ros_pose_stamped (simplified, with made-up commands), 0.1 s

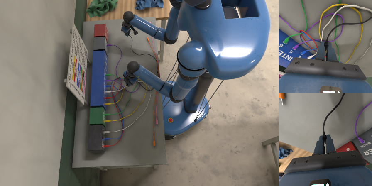R 417 -389 935, 15 -14 -98, 65 76 -1, 11. L 414 42 934, 23 4 -97, -63 77 -11, 12. Base. Camera 276 700 2343, 4 -38 -92, -100 4 -6
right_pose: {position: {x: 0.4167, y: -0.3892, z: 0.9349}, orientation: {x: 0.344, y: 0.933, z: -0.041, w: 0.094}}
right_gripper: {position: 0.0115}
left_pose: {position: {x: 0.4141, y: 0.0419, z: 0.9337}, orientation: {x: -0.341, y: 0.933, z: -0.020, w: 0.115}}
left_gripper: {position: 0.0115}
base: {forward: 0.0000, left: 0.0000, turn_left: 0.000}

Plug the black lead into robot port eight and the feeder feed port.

right_pose: {position: {x: 0.4357, y: -0.3658, z: 0.9346}, orientation: {x: 0.270, y: 0.958, z: -0.029, w: 0.096}}
right_gripper: {position: 0.0004}
left_pose: {position: {x: 0.4347, y: -0.0023, z: 0.9334}, orientation: {x: -0.264, y: 0.957, z: -0.044, w: 0.115}}
left_gripper: {position: 0.0000}
base: {forward: 0.0001, left: 0.0000, turn_left: 0.000}
